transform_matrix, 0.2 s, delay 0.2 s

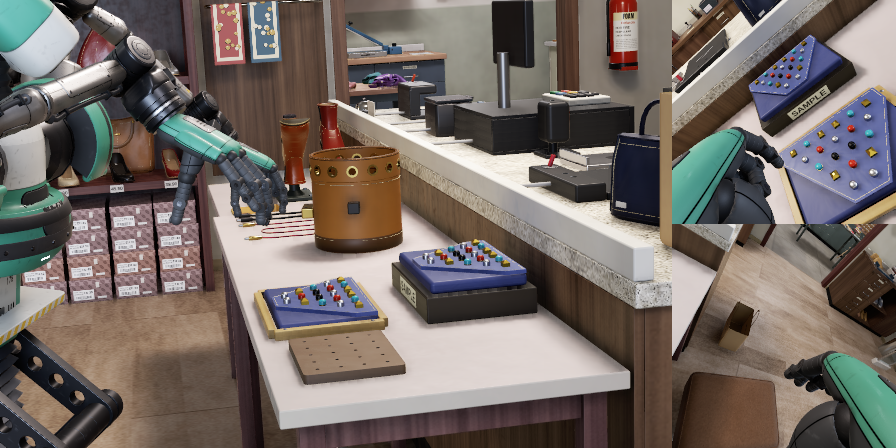R 408 -125 328, 0 0 -100, 100 0 0, 96, tips 15 -12 123, 21 106 124, 4 106 125, -13 107 122, -28 104 102. L 291 580 202, 0 -2 -100, -95 -32 1, 48, tips 15 -4 124, 15 -90 125, 7 -43 74, -10 -40 66, -21 -39 60. Camera 790 -1491 590, -16 97 -20, 99 16 -6
right matrix: -0.001 1.000 -0.001 0.408 1.000 0.001 0.000 -0.125 0.000 -0.001 -1.000 0.328; gripper: 0.096; thumb: 0.015 -0.012 0.123; index: 0.021 0.106 0.124; middle: 0.004 0.106 0.125; ring: -0.013 0.107 0.122; little: -0.028 0.104 0.102
left matrix: 0.324 -0.946 -0.001 0.291 -0.946 -0.324 -0.016 0.580 0.014 0.006 -1.000 0.202; gripper: 0.048; thumb: 0.015 -0.004 0.124; index: 0.015 -0.090 0.125; middle: 0.007 -0.043 0.074; ring: -0.010 -0.040 0.066; little: -0.021 -0.039 0.060

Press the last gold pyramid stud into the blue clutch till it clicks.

right matrix: -0.001 1.000 -0.001 0.409 1.000 0.001 0.000 -0.126 0.000 -0.001 -1.000 0.327
left matrix: 0.325 -0.946 -0.005 0.280 -0.946 -0.325 -0.016 0.585 0.013 0.010 -1.000 0.206; thumb: 0.015 -0.003 0.124; ring: -0.010 -0.040 0.065
